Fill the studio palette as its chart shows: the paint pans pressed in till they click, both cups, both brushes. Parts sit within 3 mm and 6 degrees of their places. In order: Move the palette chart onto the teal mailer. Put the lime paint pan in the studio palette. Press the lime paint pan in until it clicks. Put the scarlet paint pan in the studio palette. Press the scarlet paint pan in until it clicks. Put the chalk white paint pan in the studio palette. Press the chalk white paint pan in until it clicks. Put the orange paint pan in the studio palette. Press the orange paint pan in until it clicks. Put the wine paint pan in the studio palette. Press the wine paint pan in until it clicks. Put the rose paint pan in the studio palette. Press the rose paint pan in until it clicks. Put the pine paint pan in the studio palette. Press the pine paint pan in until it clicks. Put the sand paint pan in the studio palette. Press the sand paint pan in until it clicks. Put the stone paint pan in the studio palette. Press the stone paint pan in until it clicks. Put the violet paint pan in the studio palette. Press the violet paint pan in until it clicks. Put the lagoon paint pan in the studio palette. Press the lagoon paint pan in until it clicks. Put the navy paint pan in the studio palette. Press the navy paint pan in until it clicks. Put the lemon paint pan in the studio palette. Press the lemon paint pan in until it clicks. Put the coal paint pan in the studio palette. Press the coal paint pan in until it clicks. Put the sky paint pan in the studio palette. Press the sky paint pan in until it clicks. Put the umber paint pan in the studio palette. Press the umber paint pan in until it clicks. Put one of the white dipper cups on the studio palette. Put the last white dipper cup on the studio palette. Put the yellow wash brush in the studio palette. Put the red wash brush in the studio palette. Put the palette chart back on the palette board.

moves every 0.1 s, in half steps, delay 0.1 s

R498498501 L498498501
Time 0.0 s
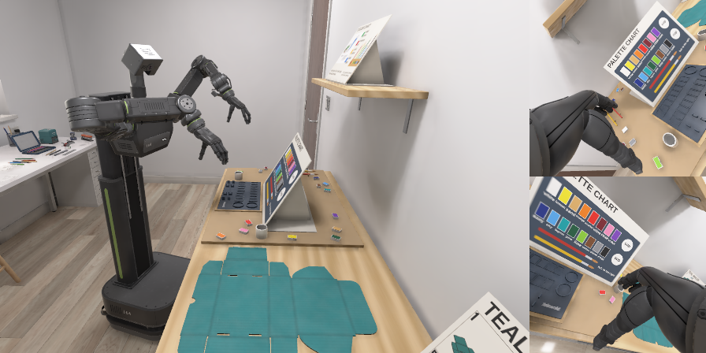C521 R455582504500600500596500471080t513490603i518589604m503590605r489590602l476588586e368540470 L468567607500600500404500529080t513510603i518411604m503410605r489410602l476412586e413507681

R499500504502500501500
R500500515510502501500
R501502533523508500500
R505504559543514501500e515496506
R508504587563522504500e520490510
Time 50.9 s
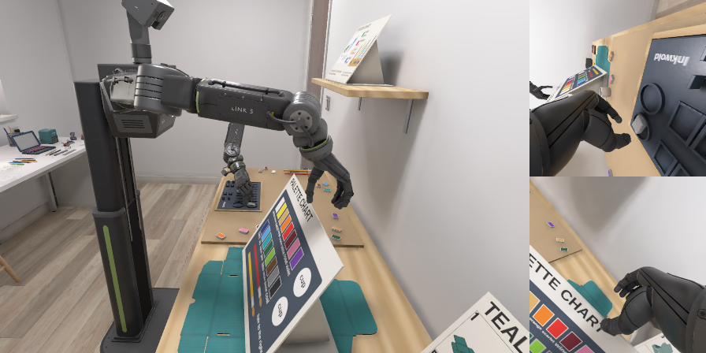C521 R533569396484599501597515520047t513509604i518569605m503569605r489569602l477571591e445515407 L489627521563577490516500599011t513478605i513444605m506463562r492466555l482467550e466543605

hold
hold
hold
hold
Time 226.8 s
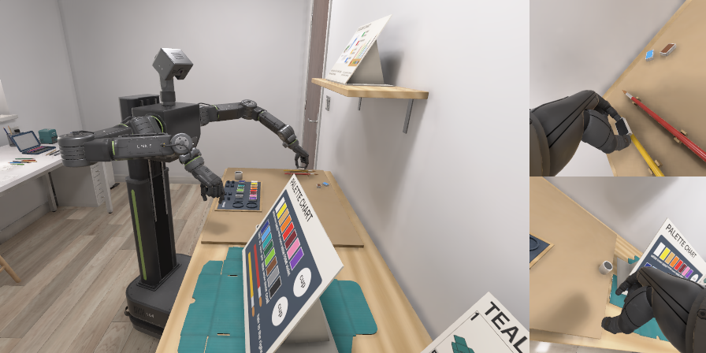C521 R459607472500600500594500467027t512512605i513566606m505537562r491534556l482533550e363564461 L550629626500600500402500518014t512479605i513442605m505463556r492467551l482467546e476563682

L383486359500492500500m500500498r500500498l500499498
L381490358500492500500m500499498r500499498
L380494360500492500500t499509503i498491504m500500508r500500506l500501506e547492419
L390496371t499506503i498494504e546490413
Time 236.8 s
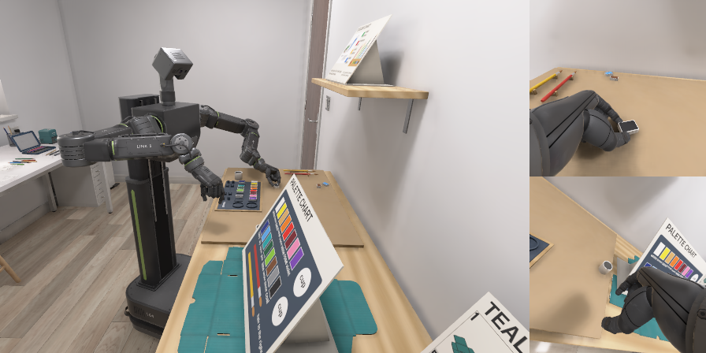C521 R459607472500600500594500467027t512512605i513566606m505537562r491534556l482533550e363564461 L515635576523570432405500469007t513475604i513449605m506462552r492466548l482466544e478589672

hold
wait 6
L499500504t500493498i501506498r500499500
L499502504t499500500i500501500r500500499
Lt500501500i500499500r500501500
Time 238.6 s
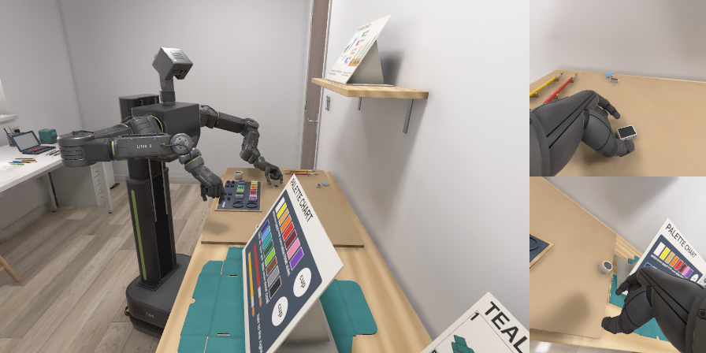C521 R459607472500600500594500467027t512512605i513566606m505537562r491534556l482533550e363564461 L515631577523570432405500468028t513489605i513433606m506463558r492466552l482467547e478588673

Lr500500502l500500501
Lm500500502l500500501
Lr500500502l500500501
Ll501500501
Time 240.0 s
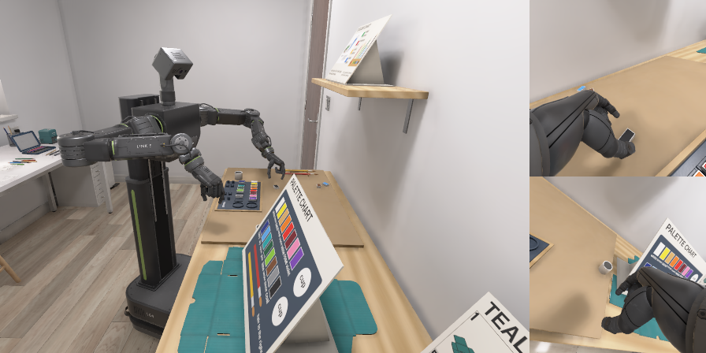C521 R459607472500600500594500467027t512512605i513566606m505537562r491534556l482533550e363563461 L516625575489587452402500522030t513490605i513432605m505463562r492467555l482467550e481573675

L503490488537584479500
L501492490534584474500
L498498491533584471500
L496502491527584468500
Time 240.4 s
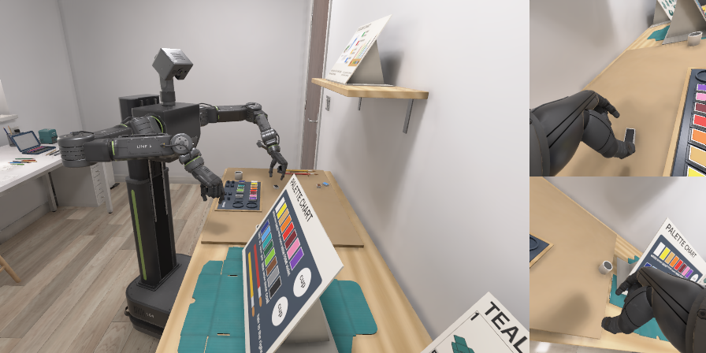C521 R459607472500600500594500467027t512512605i513566606m505537562r491534556l482533550e363564461 L516624574482596477422500562030t513490605i513432605m505463562r492467555l482467550e484564669

L496508493524582465500
L496512493520576466500
L497510495513554475500
hold
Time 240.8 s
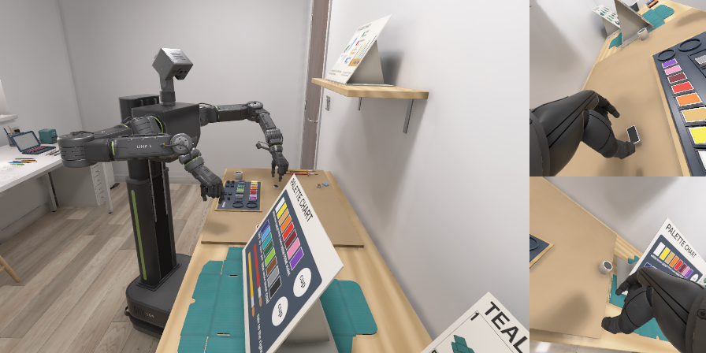C521 R459607472500600500594500467027t512512605i513566606m505537562r491534556l482533550e363564461 L516625574494600497456500590030t513490605i513432605m505463562r492467555l482467550e486563665

hold
hold
hold
hold
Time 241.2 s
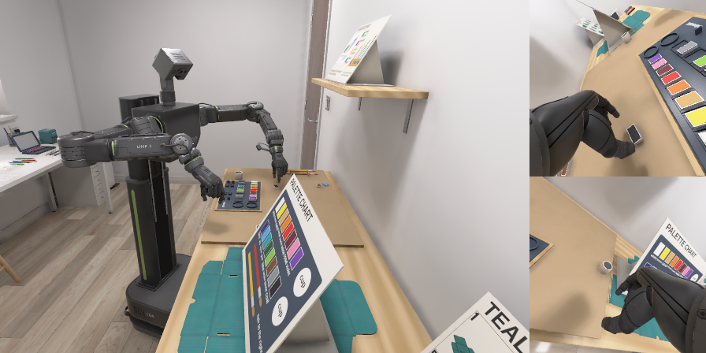C521 R459607472500600500594500467027t512512605i513566606m505537562r491534556l482533550e363564461 L516626573500600500469500595030t513490605i513432605m505463562r492467555l482467550e486563664

L497528503t500497500i500503500e504510493
L497554503500498500500t500495500i500505500e505520491
L495560505e506524491
L497546503t500495500i500505500e504518493
L497524503498498499500t500496500i500505500e502510494
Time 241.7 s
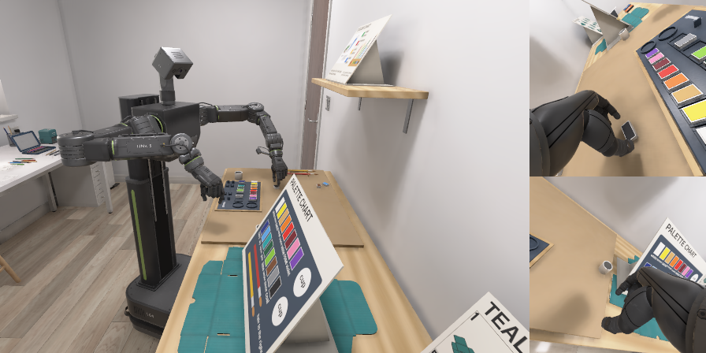C521 R459607472500600500594500467027t512512605i513566606m505537562r491534556l482533550e363563461 L516632573500600500468500595024t513487605i513436605m505463562r492467555l482467550e487565663

L498510501t500496500i500505500
Lt500496500i500505500
L499502502500500500500t500496500i500506500
L499500502t500495500i500503500
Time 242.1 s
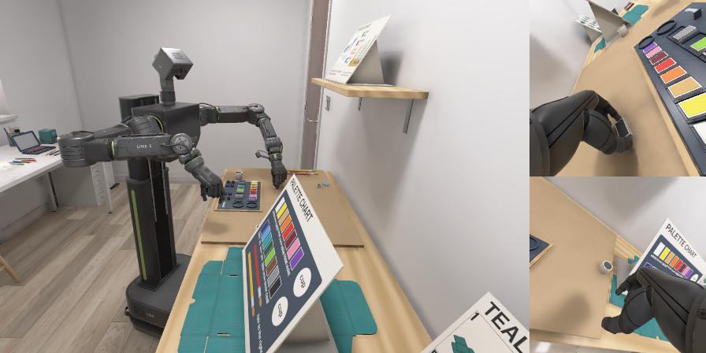C521 R459607472500600500594500467027t512512605i513566606m505537562r491534556l482533550e363564461 L516635573500600499467500595017t513482605i513441606m505463562r492467555l482467550e487566662

Li500504499
L498496501t500491498i501509497m500500498r500499498l500500498
L498482501t501487496i502514496m500500497r500500497
L496466499500496500500t501487496l501500498
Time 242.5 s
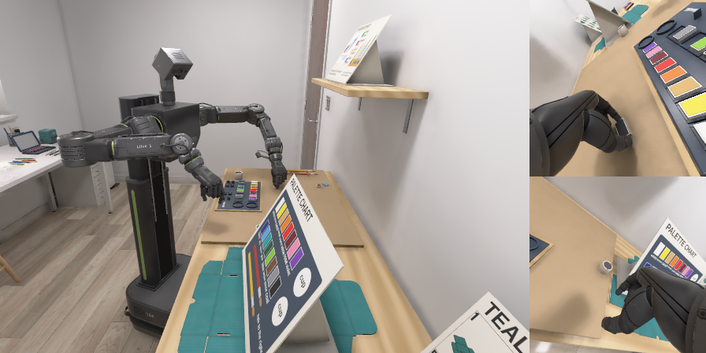C521 R459607472500600500594500467027t512512605i513566606m505537562r491534556l482533550e363564461 L516635573500600500468500595015t513481605i513442605m505463562r492466555l482467550e487566662

L479458484500476500500t501485496i502514496m500500497r500500498l501500498
L458460464502452501500r500500498
L431470440502432501500m500500497r500500498l500500498
L417476422501422498500
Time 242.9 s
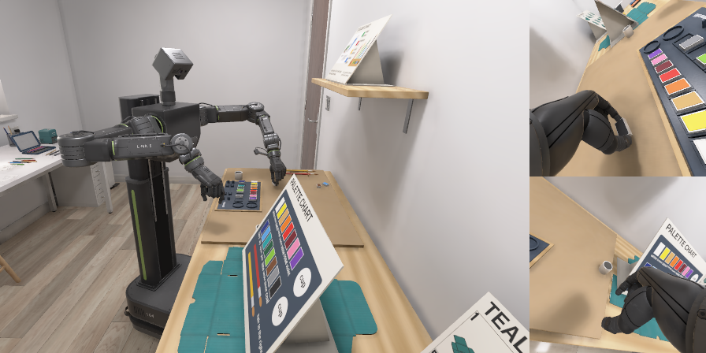C521 R459607472500600500594500467027t512512605i513566606m505537562r491534556l482533550e363564461 L514631572499600500459499591014t513480604i513443605m505463558r492466552l483467547e487564662

L406482409497418497500t501486497m500500497r500500498l500500498
L400486403495416497500e526512358
L395492399496416499500e516490324
L392496401498418499500m500499498r499499498l500499498e498460299
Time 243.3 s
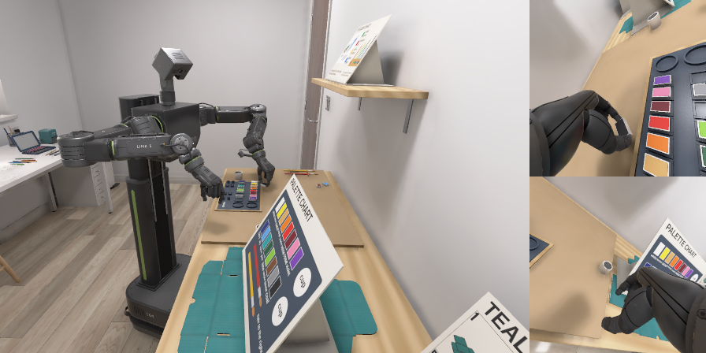C521 R459607472500600500594500467027t512512605i513566606m505537562r491534556l482533550e363564461 L500628559499600501425499566014t513480604i513443605m505463555r492467550l482467545e491565647

L395500404500420500500e471422283
L402504411501422498500e439402279
L416508426501430496500e424412306
L433512441499442496500e422436344
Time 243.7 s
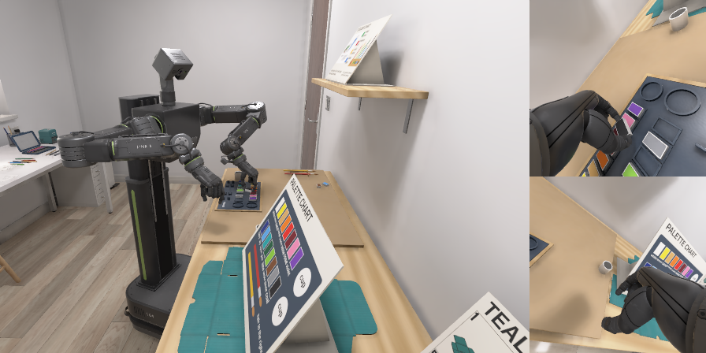C521 R459607472500600500594500467027t512512605i513566606m505537562r491534556l482533550e363564461 L484628543499600500404499528015t513480604i513443605m505462553r491466548l482466543e489556615

L456514463499462498500r500499499l500499499e442470400
L476514481
hold
hold
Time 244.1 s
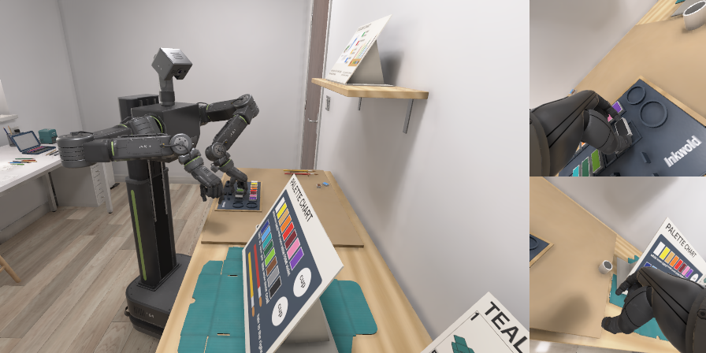C521 R458607472500600500594500467027t512512605i513566606m505537562r491534556l482533550e363564461 L475630535501600500400501502015t513480604i513443605m505462553r491465547l482465543e479548596

hold
hold
L497506503500496500500
L497512503500492500500e493506486
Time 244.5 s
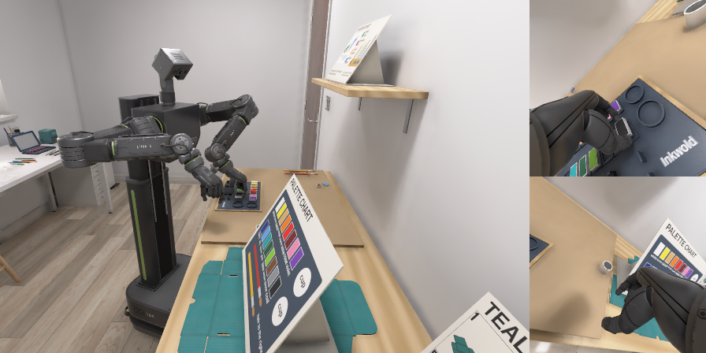C521 R459607472500600500594500467027t512512605i513566606m505537562r491534556l482533550e363564461 L475631535500600500400500502015t513480604i513443605m505462553r492465547l482465542e478548595

L497518503e493508486
L499518502e497514489
L501514502
L505508503
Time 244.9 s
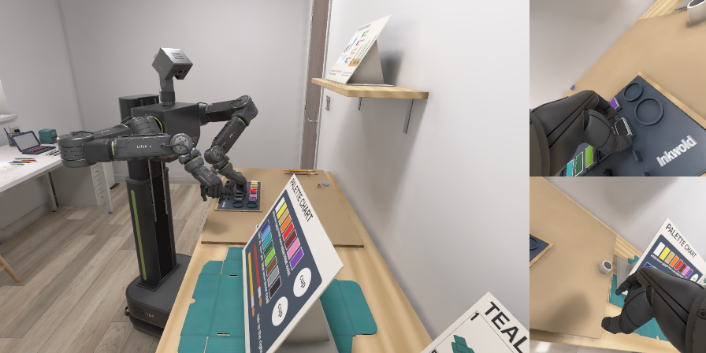C521 R459607472500600500594500467027t512512605i513566606m505537562r491534556l482533550e363564461 L475633535500600500400500498015t513480604i513443605m505462553r492465547l482465542e478550593

L505506503
hold
hold
hold
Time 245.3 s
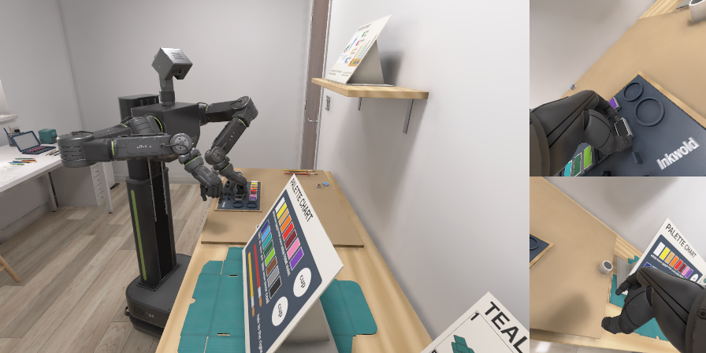C521 R458607472500600500594500467027t512512605i513566606m505537562r491534556l482533550e363564461 L475634535501600500400501498015t513481605i513444605m505462553r492465547l482465542e478550593

L498502501500498500500t501492499i500506499
L495502503t500499500i500499500
Lt500501500
L495502503500500500500t500501500i500498500
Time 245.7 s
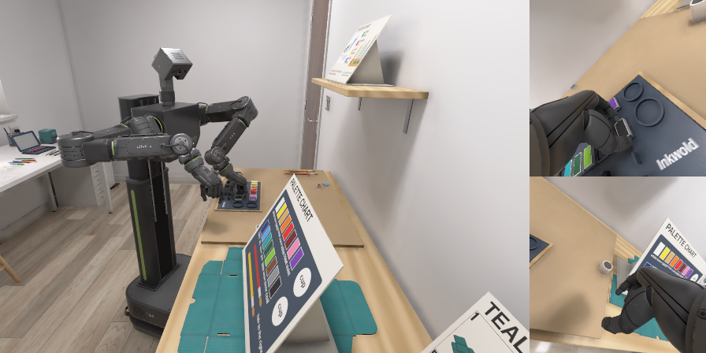C521 R459607472500600500594500467027t512512605i513566606m505537562r491534556l482533550e363564461 L475634535501600500400501497017t513482605i513443605m505462553r492465547l482465542e478550593

Lt500502500i500498500
Lt500503500i500497500
Lt500507499i500492500m500501503r500501502l500501503
L499498502t500505500i500491501m500500505r500501505
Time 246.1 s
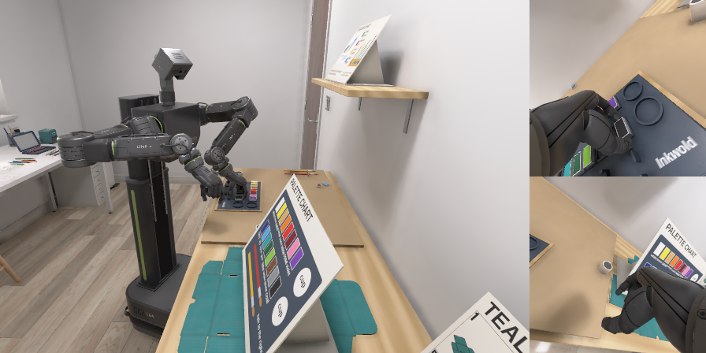C521 R459607472500600500594500467027t512512605i513566606m505537562r491534556l482533550e363564461 L475634535501600500400501497021t513485605i513440605m505462553r492465547l482465543e478551593

L499484502500500506500t500503500i500492501m500500505r500501504l500501505
L495470503500500516500i500498500m500500505l500501503
L474466503499500529500i500501500m500501504r500499503l500500501e520502532
L452474502498500537500m500501504l501500501
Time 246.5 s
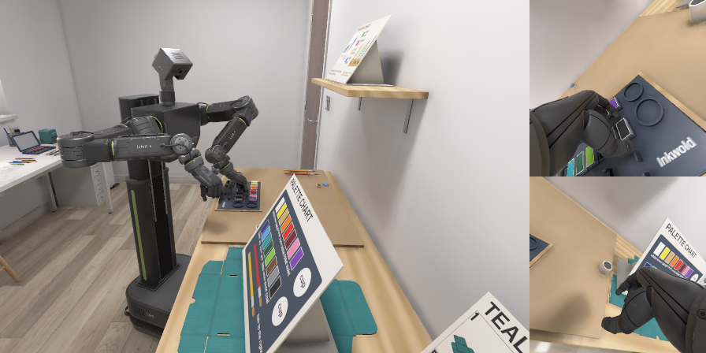C521 R459607472500600500594500467027t512512605i513566606m505537562r491534556l482533550e363564461 L475632535496600500400496497028t513488605i513432605m505463559r492466551l481467547e478550594

L454502502500500531500r500499503l501500501
L468526502t500499500r500500502e512542507
L487530503l500500501
Li500502500l500500501
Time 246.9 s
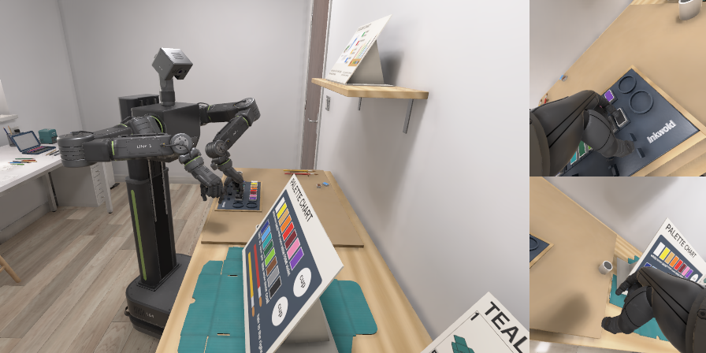C521 R458607472500600500594500467027t512512605i513566606m505537562r491534556l482533550e363564461 L469630534482598499402482497028t513488605i513431605m505464562r492465554l482467548e481552598

L493518504i500504500r500501501l500500501
L493508502i500505501
L493506502l500500501
Li500506501
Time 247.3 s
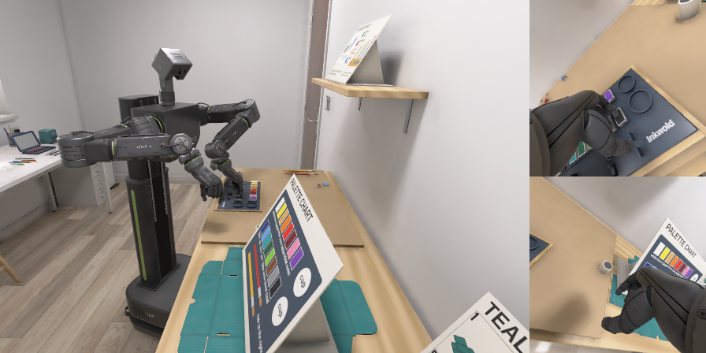C521 R459607472500600500594500467027t512512605i513566606m505537562r491534556l482533550e363564461 L468630534483599499401483497028t513488605i512430605m505464562r492466556l482467549e481554598

L495508505500500506500i501507501
L495508505i501508500
hold
Li501509500
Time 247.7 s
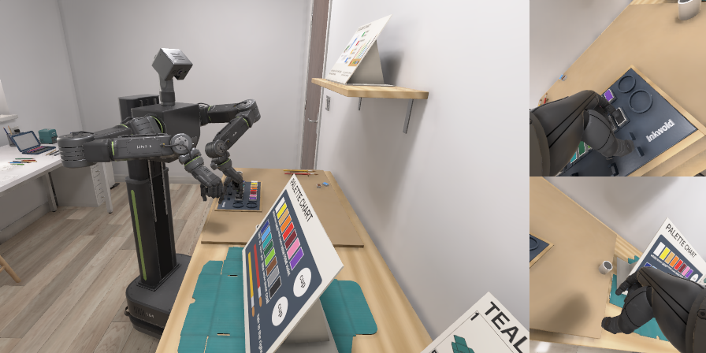C521 R459607472500600500594500467027t512512605i513566606m505537562r491534556l482533550e363564461 L468630534482598499402482497028t513488605i512430606m505464562r492466556l482467550e481554598

L495506505t500502500i501508500e499498498
L495492505e498488499
L502476507501504502500t500502500e498476506
L542468522509520498500e502452525
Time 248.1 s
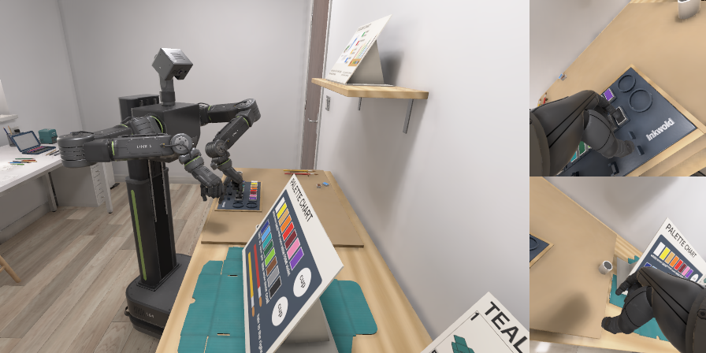C521 R459607472500600500594500467027t512512605i513566606m505537562r491534556l482533550e363564461 L468630535481598500402481497027t513489605i513436606m505464562r492466556l482467550e481553598

L590468543516538494500i500496500e498424539
L630476562522548489500i500494500e507430560
L653482572522550487500e514450572
L662488577520548487500
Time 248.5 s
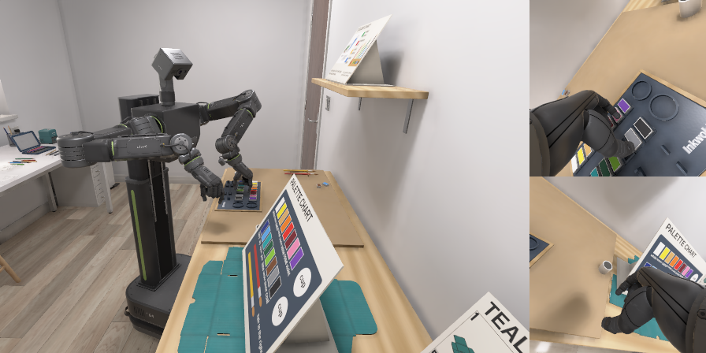C521 R458607472500600500594500467027t512512605i513566606m505537562r491534556l482533550e363564461 L481626541485598511402484514029t513490605i513433606m505464562r492466556l482467550e482544603

L666492578518546486500e533510592
L665494579517544484500e533524592
L665498581517542484500e529528586
L665498581515542481500e522528578
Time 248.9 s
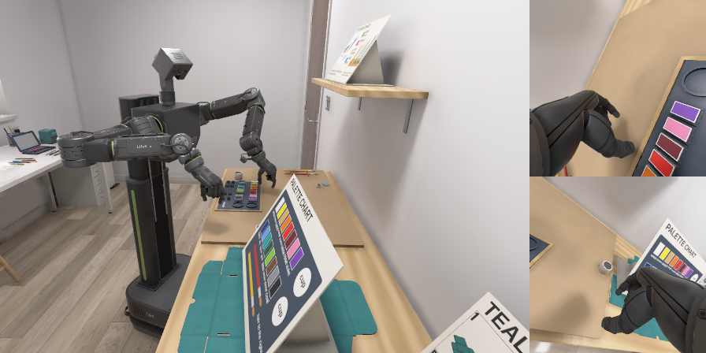C521 R459607472500600500594500467027t512512605i513566606m505537562r491534556l482533550e363564461 L508624553496597523408488537029t513490605i513432606m505464562r492466556l482467550e486542617

L665500581513542481500e519534576
L665500581511542480500e519550576
L664502583511542480500
L663504585512542478500
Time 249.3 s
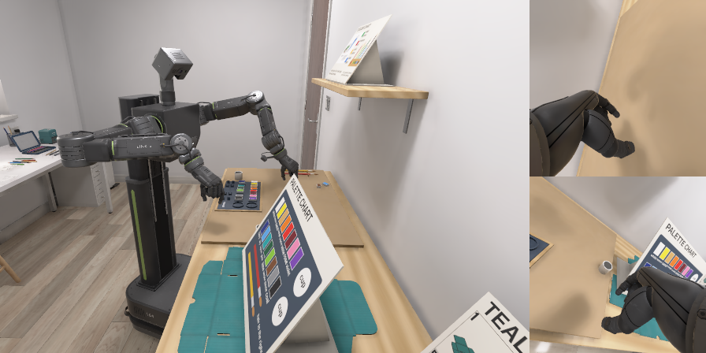C521 R458607472500600500594500467027t512512605i513566606m505537562r491534556l482533550e363564461 L534624565511595529418492556029t513490605i513432606m505464562r492466556l482467550e490547630

L663504585510542478500
L659506580508544477500e508564531
L648508575506542477500
L627510567506536479500
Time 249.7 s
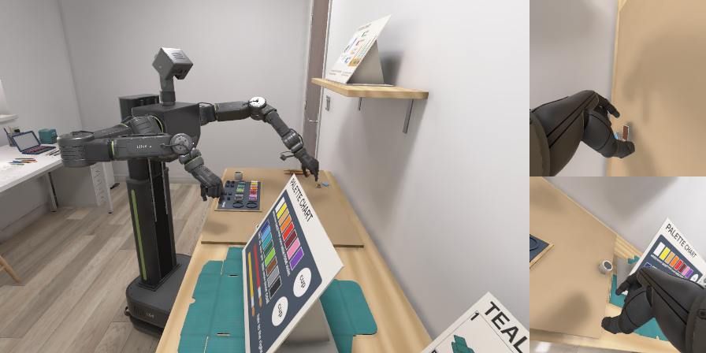C521 R459607472500600500594500467027t512512605i513566606m505537562r491534556l482533550e363564461 L560625577527591530432496574029t513490605i513432606m505464562r492466556l482467550e491555637

L603512557503526482500
L566508538501516488500
hold
hold
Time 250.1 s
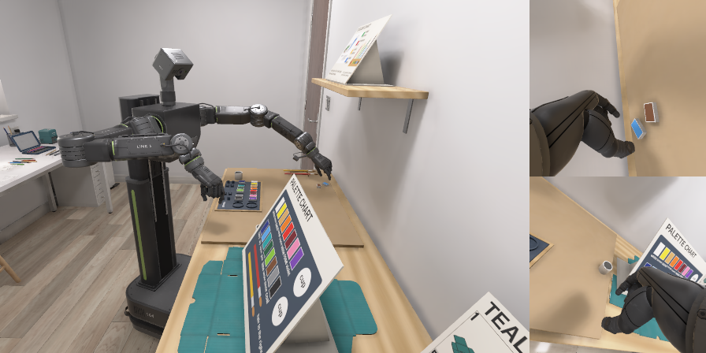C521 R459607472500600500594500467027t512512605i513566606m505537562r491534556l482533550e363564461 L576627585539588527443499582029t513490605i513432606m505464562r492466556l482467550e492564638

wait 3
L498500501
hold
L498500501
L496500499
hold
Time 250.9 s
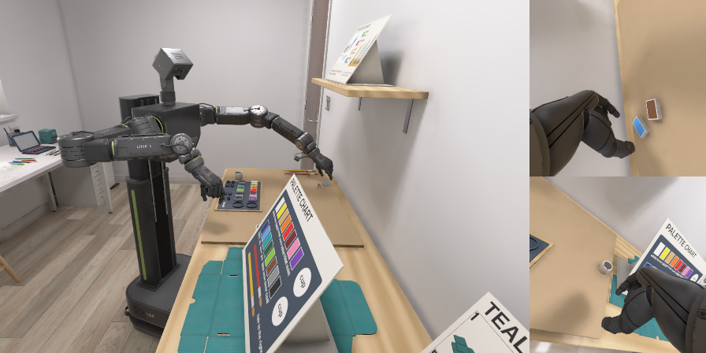C521 R459607472500600500594500467027t512512605i513566606m505537562r491534556l482533550e363564461 L577627585540588527444500583029t513490605i513432606m505464562r492466556l482467550e492565638

hold
hold
hold
L495526503t500495500i499505500
L493548502
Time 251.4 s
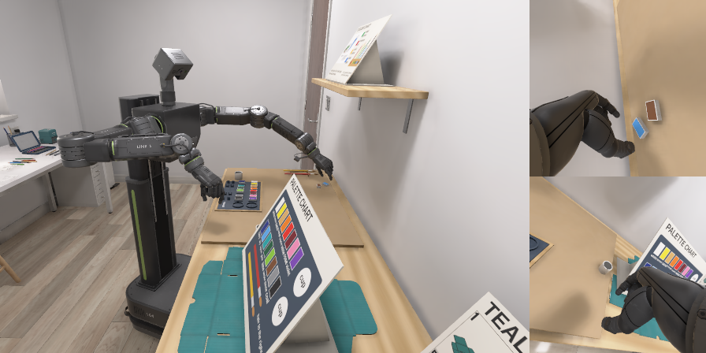C521 R459607472500600500594500467027t512512605i513566606m505537562r491534556l482533550e363564461 L577627585540588527444500583029t513490605i513432606m505464562r492466556l482467550e492565638

L493556502t500495500i500505500
L496544501t500495500i500506500
Lt500496500i500506500
Lt500495500i500506500
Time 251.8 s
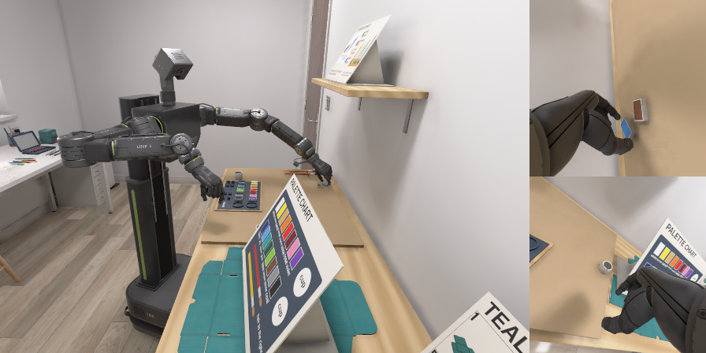C521 R459607472500600500594500467027t512512605i513566606m505537562r491534556l482533550e363564461 L577634585540588527444500583021t513484605i513437606m505464562r492466556l482467550e492569636

L497502503t500495500i500506500
Lt500499499i500503499
Lt500494498i501507498m500500499r500500499l501500499
Lt501489497i502512496m500500497r500500497l501500498
Lt501486497i502514496
Lm500500497l500500498
